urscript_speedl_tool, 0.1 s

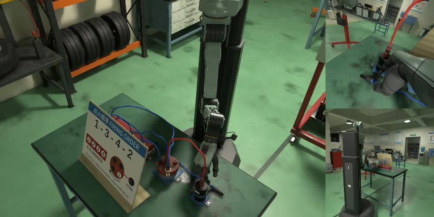R 209 1058 773, 24 94 -24, -70 0 -72, 18, tips 19 30 149, 20 82 150, 8 52 89, -13 48 80. Base. Camera 1920, -1 64 77, 100 1 0

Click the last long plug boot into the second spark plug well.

speedl(in_tool([0.034, 0.029, 0.123, 0.00, 0.00, 0.00]), a=5)
rq_move(218)
set_thumb([-0.001, 0.013, 0.000])
set_index([0.000, 0.000, 0.000])
set_middle([0.000, 0.000, 0.000])
set_ring([0.000, 0.000, 0.000])
set_base([0.000, 0.000, 0.00])
